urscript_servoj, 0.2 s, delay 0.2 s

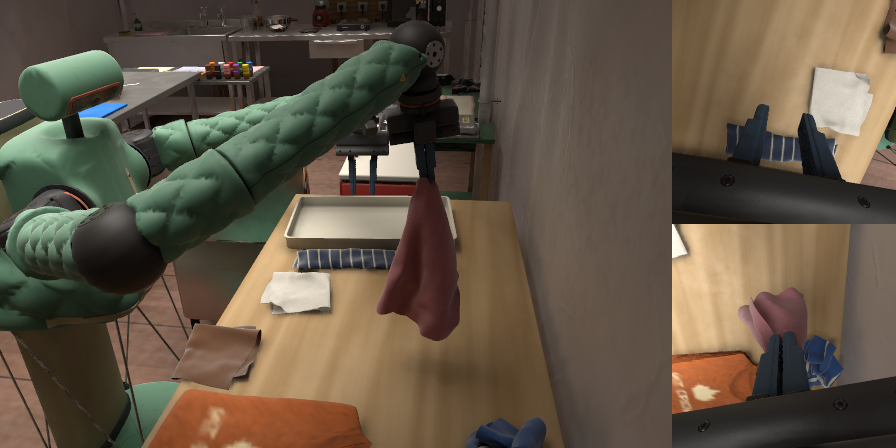R joints 116 44 -89 81 105 -103 -54, 858 -299 392, 12 7 -99, 99 8 12, 2. L joints 99 23 -75 96 -76 93 -14, 736 -84 274, 0 -25 -97, -100 1 0, 30. Torso joints 508. Base. Camera 799 -1165 746, -10 88 -46, 99 9 -4
servoj([2.0229, 0.7605, -1.5584, 1.4211, 1.8281, -1.7898, -0.9477]) # right
rq_move(251) # right
servoj([1.7246, 0.4025, -1.3005, 1.6821, -1.3297, 1.6305, -0.2409]) # left
rq_move(186) # left
set_torso([0.508])
set_base([0.000, 0.000, 0.0000])

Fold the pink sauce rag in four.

servoj([2.0485, 0.7502, -1.5618, 1.3977, 1.8354, -1.8000, -0.9585]) # right
rq_move(255) # right
servoj([1.6609, 0.3694, -1.1992, 1.5656, -1.3170, 1.4623, -0.3204]) # left
